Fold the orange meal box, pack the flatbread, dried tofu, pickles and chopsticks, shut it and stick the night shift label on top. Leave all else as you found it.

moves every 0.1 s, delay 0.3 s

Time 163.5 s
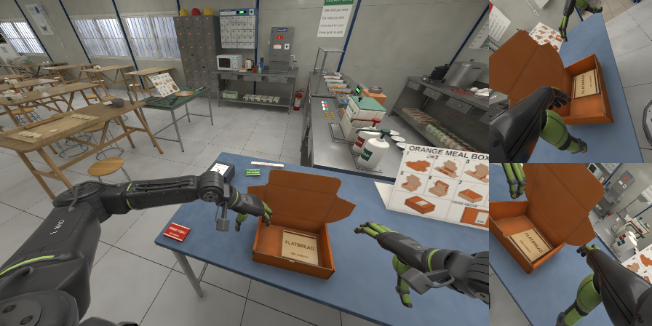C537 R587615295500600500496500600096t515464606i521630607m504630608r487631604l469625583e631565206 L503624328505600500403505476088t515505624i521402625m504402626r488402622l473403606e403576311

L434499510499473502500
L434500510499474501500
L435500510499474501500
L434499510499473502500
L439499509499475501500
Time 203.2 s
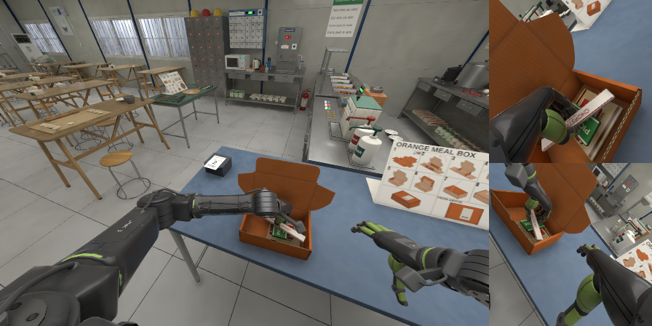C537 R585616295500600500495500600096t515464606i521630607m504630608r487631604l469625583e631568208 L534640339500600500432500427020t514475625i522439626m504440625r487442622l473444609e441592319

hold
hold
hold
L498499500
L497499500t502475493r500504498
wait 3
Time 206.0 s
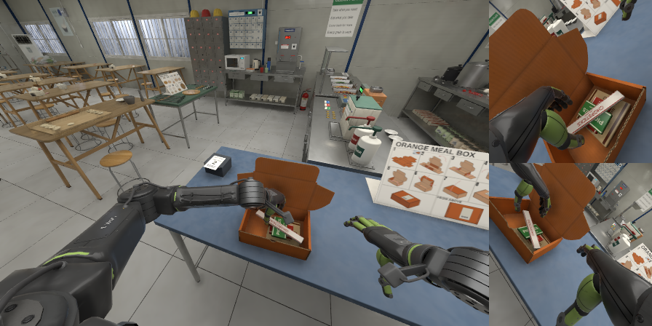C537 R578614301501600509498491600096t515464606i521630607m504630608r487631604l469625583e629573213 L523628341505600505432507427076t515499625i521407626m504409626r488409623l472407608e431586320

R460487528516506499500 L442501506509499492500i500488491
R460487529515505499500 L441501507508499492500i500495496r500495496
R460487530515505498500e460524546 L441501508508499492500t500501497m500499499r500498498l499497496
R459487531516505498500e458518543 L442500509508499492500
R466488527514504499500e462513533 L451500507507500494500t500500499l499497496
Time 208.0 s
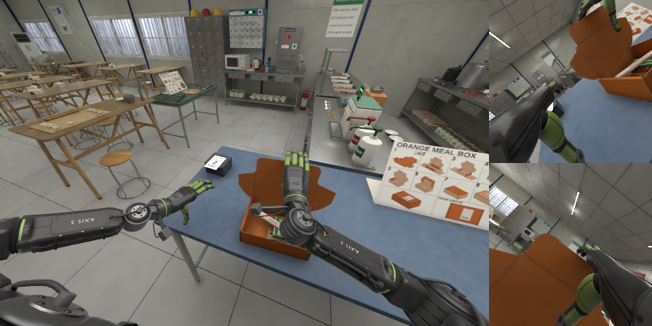C537 R539594357517562577512421560096t515464606i521630607m504630608r487631604l469625583e593602266 L458628351534587537442550436096t515536606i521370607m504369608r487369604l470377586e375563277

hold
R501499499 L503499499
hold
hold
hold
R504508495
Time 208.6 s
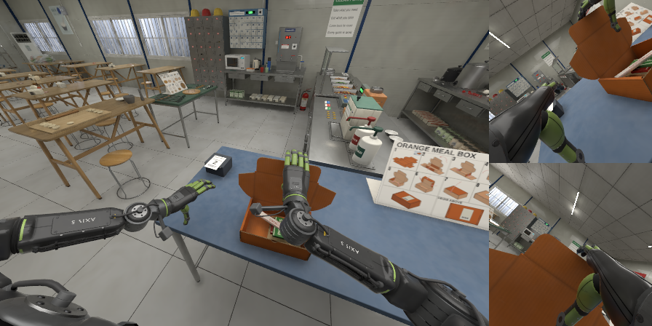C537 R539594357517562577512421560096t515464606i521630607m504630608r487631604l469625583e593602267 L458628351534587537442550436096t515536606i521370607m504369608r487369604l470377586e375564278

R505515492
R502513487
R498507483
R496507482i500498501e500505495
R496508482e500505495
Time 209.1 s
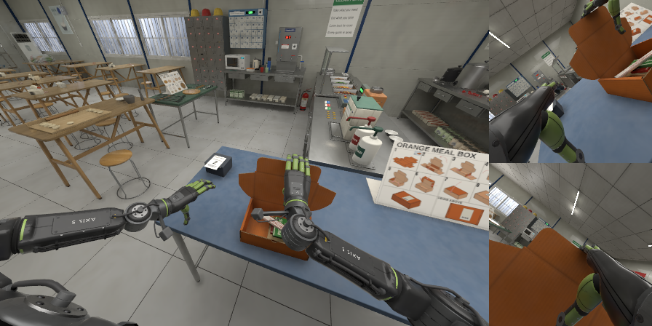C537 R540598355517561577512421560096t515464606i521631607m504630608r487631604l469625583e594604264 L458628351534587537442550436096t515536606i521370607m504369608r487369604l470377585e375564278

R496509481i499495503e499507493
R496512480i499494504e498508491
R496515479498501501500i499493505l500498502e498509490
R496518480496501501500i500492506
R497521484495500501500i499491507l501498503
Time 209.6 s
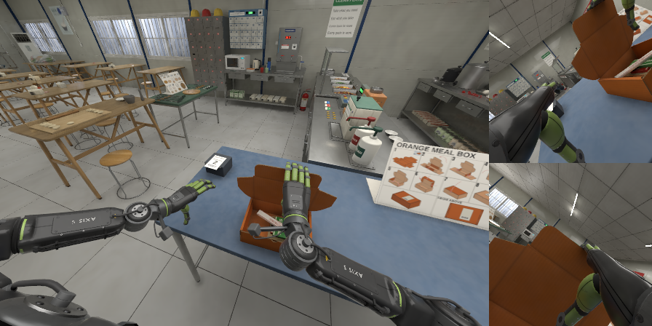C537 R537601345517560578512420559096t515464606i521634603m504630608r487631604l469626582e595607261 L458628352534587537442550436096t515536606i521370607m504369608r487369604l470376585e376564278

R499522488495500501500i499490508r500499501l501498504
R500523491494500501500i499489509
R500522493494500501500i499488510l501496505
R499517491494500501500
R498513487494500501500l500499501
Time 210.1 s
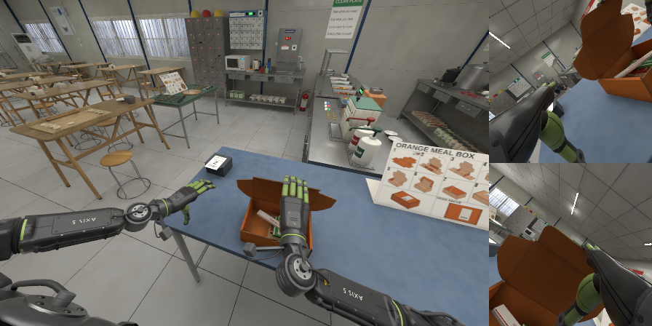C537 R534607336516562577513422561096t515464606i521632604m504630608r487631604l469626582e594611257 L459628352534586537442550436096t515536606i521370607m504369608r487369604l470376585e376564279

R497512485494500502500i500494504l499502497e498504496
R497512485493500502500e498503497
R498515487490500502500l499503496e497504497
R499518489488500502500l499503496e496504497
R500518493487500502500i499494503l499503496e497503499
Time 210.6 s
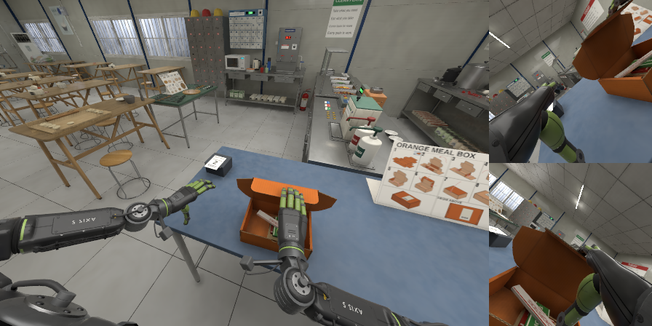C537 R532613329515568572514427567096t515464606i521629608m504631608r487630605l470621588e593614252 L458628352534587537442550436096t515536606i521370607m504369608r487369604l470376585e376564278

R501515498487500502500e497500502
R502514503488500502500
R503511506490500502500i500497501m500495503
Ri501500500m500495504
R502502501i501505497m500494504
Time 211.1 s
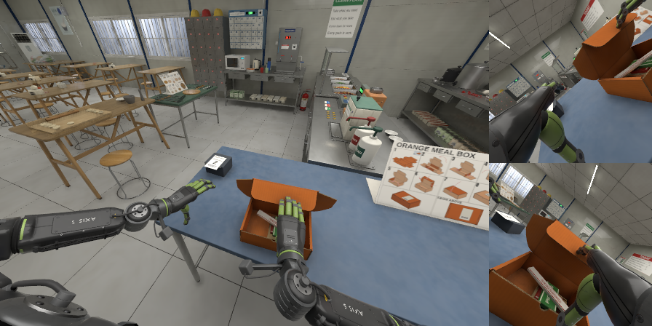C537 R531621325512581558517441579096t515464606i520626610m504634606r487630605l470623586e592616251 L458628352534587537442550436096t515536606i521370607m504369608r487369604l470376585e376564278

Ri500506497
Ri500504497m500500499
Rm500502498
R502498495499499500500
R508495486496496500500
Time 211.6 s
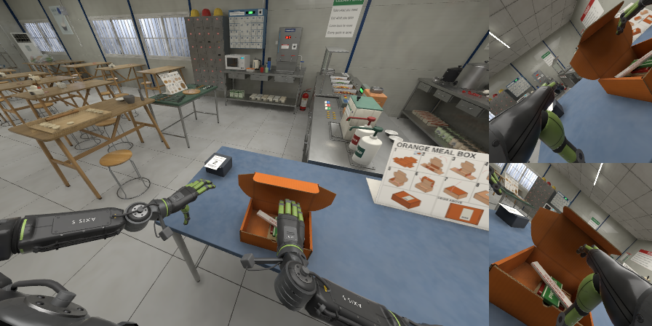C537 R532624326511585552517447583096t515464606i521629608m504628610r487630605l470623586e592615251 L458628352534587537442550436096t515536606i521370607m504369608r487369604l470376584e376564278

R515493477494494501500m500501500
R517491473494492501500
R521492474494492501500 L503498499
R531495481496493501500e540475474 L510498501
R542498487498494500500e546465465 L517499503
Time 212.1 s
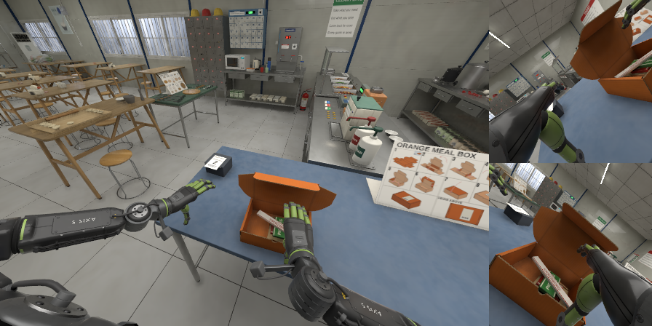C537 R536622319507588547512452587096t515464606i521629607m504630608r487630605l470623586e597613248 L458628352534587537442550436096t515536606i521370607m504369608r487369604l470376584e376564278

R547499490499495500500e545459458 L520499503
R547499490498495501500 L519499503500500501500
R546499489499494501500 L518499503
R545499489499494500500 L518498503
R546499490499495500500 L519498503
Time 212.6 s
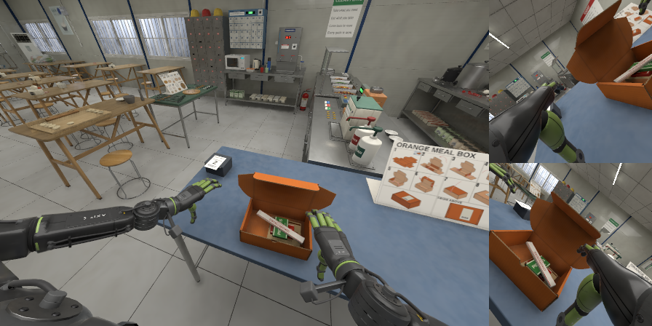C537 R555621311501590543501457590096t515464606i521629607m504631608r487630605l470623586e618598231 L465628353534587537442550436096t515536606i521370607m504369608r487369604l470376584e377568281

R543500496500495501500 L517498505
R533503513502496501500 L513498508
R524506530504497501500 L510497510
R520507537505498501500 L508497512
R520506538505498500500 L508497512
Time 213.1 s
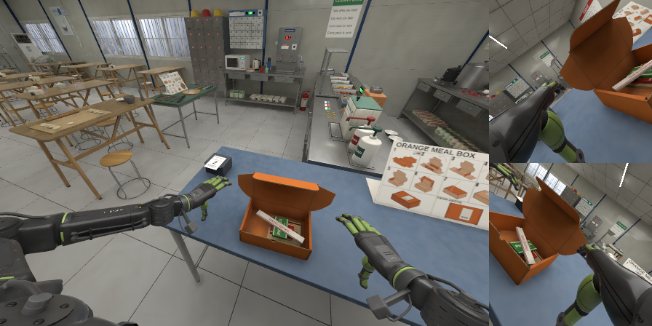C537 R579621308497591541492459591096t515464606i521629607m504631608r487630605l470623585e630573208 L474628356533587537442550436096t515536606i521370607m504369608r487369604l470376584e381574287

R520506537505498500500 L508496511
R518505531504498500500 L507497509
R510502516 L504497505
R503499504501500500500
hold
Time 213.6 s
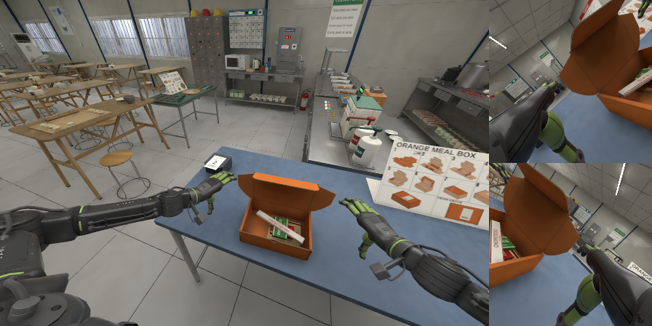C537 R590625327494587548488451587096t515464606i521629607m504631608r487630605l470624585e629578215 L479627362533587537442550436096t515536606i521370607m504369608r487369604l470376584e385577292

hold
hold
hold
R499499500 L499500500
hold
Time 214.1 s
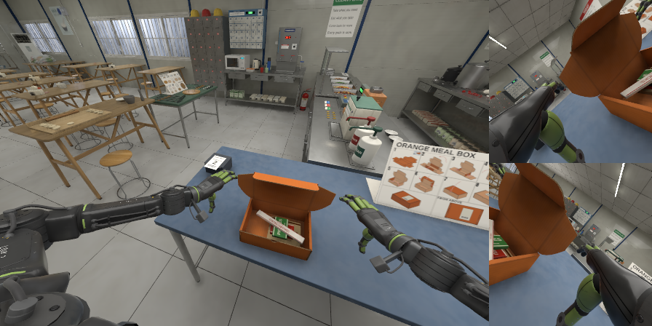C537 R592625330493587549488450586096t515464606i521629607m504631608r487630605l470624585e629579218 L480626363533587537442550436096t515536606i521370607m504369608r487369604l470376584e386577294

R499499499
hold
hold
R494499502 L503499499
R488499505e499504508 L506499499
R486499506e498505511 L508499499
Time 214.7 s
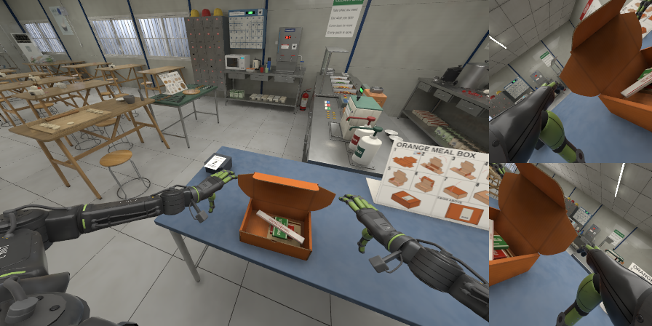C537 R591625330493587549488450586096t515464606i521629607m504631608r487630605l470624585e629579218 L480627364533587537442550436096t515536606i521370607m504369608r487369604l470376584e386577293

R486499504e497506509 L509499498
R486499498e497507504 L508499492
R485500491e498506499 L507500485
R483501488e498506497 L508501481500501500500
R481500488e498506498 L509500480
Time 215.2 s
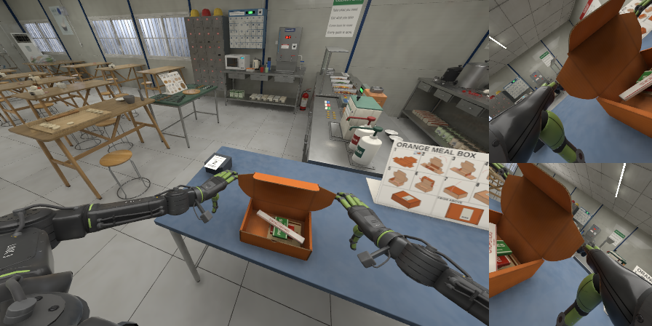C537 R586626333493587549488450586096t515464606i520629607m504631608r487630605l470624585e628582222 L483627363533587537442550435096t515536606i520370607m504369608r487369604l470376584e388579295

R481501491i508501500e498506500 L510500482i506499500
R483502492i509502500e498504502 L510501484i508499500
R488501493 L507501487i507500500
R489501493i505500501 L506502488i507500500
R489502492 L505502488i507500501
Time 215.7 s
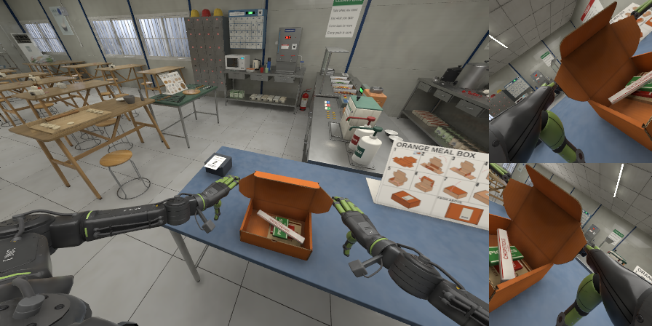C537 R578626328493586550490449586096t515464606i519629606m504631608r487630605l470624585e627585220 L486627355534586537443551435096t515536606i517370607m503370608r487369604l470376584e388581293

R489501492 L505501488
R489501493 L506500487i503501501
R488501493i501500500 L506501488i501501500
R487501494 L508501488i500501500
R488500497t500504504i499493506m500494505r500494505l502494506 L509500491t500496504i499506505m500506505r500506505l502506507
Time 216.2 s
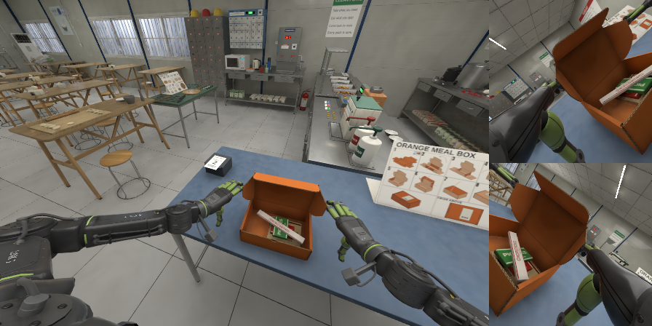C537 R573627325493587550489450586096t515464606i523630607m504631608r487630605l470624585e626587220 L489628349534586537442550435096t515536606i525370607m504370608r487369604l470376584e388582292

R503495504498497499500t500512510i499487510m500488510r500488510l502489511 L500495505499503502500t500488510i498511510m500512510r500512510l502511511
R521491511496494499500i500486510m500488509r500489509l502489511 L489490521497506504500i499511509m500512509r500512510l502511511
R531488515495494499500t500509507i501486509m500488509r500488509l500488510 L483488529497507504500t500491507i500513509m500513509r500512509l501511509
R530486516495494499500t500506504i501488508m500488508r500488508l500487509 L484486529497506504500t500494504i500514509m500513508r500512508l500511508
R519483517494493498500i500490507m500488507r500488507l500487508 L493484524496507505500i500513507m500512506r500513506l500510507
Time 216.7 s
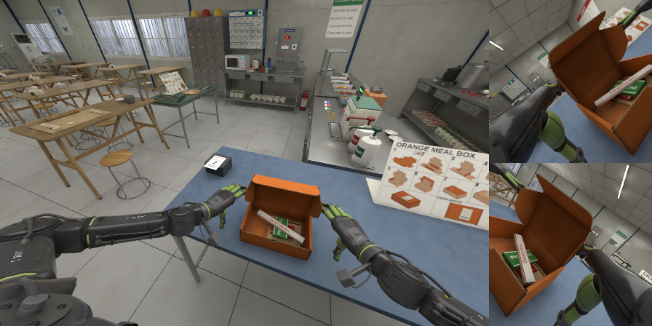C537 R571626325492588548486452586096t515471612i520621614m504623615r487622612l472614595e625588221 L490628349533588535440548436096t515529612i521378614m504377615r488377611l471384593e389584293

R508481518493492497500t500504502i500487505m500487504r500487504 L504481518495509507500t500496502i500513505m500512503r500513504l500509506
R502481519492491497500t500505502i500487502m500487501r500487501l500494503 L510480516494509508500t500496502i500511502m500512501r500512501l500508504
R502480521491491497500t500508504i500492501m500488500r500488500 L511479517494510508500t500492505i500509501m500513501r500513500l500506503
R502478522490490496500t500508504i500495500m500489500r500490500l500496502 L511479519494510508500t500492504i500506500m500506500r500510500
R497480521491490497500t500510504i500495500m500495500r500495500 L513480516494510508500t500489504i500505500m500505500e522486521
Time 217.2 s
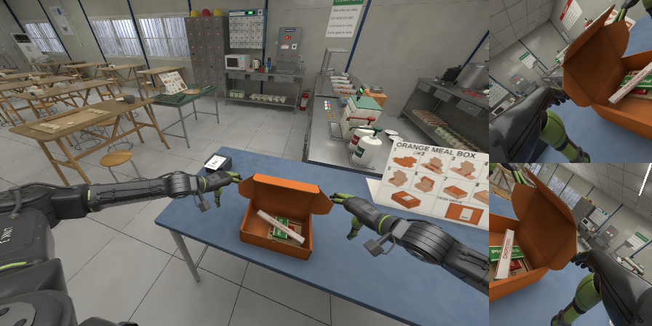C537 R582619334490593536473463589096t515481619i521602625m504603625r487603622l472598606e630572228 L487620362528593524427537442096t515519619i521398625m504397625r488397622l472399604e390568301

R490486516492492497500t500509502i500495500m500496500r500497500 L517485507495508507500t500489502i500505500m500504500e523495519
R486491512493494496500t500508501i500496500e489498528 L519490502496507507500t500488501l500501501
R486492511493494496500t500507500m500499500 L519492501497506507500t500495501i500502500m500501500l500504502
R486494511493495496500t500506500 L518493501497505507500t500499500m500501500l501500500
R486493512494495496500t500506500 L518493502496505507500t500496500i500502500m500501500l500502501
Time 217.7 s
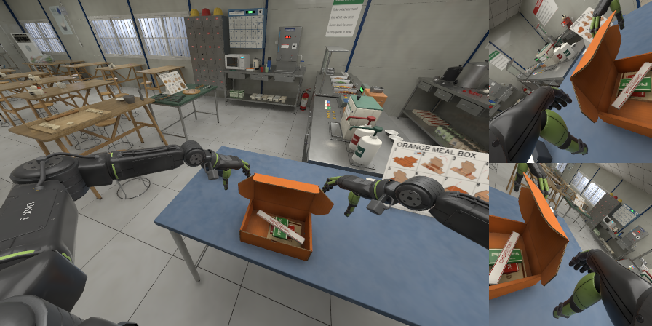C537 R580610344491598518456480588082t515494624i521591625m504591625r487592622l472593608e627562244 L494611369517598510414520452081t515505624i521409625m504408625r488409622l472404606e401558312

R488495509495495497500t500504501i500498500m500499500 L515494501497504506500t500486501i500507501m500504500
R493496505497497498500t500502500i500499500m499500500 L509496500499502503500t500500499i500499500m500501500l500502501
Ri500501500 Lt500500499i500498500m500499500
Ri500501500
hold
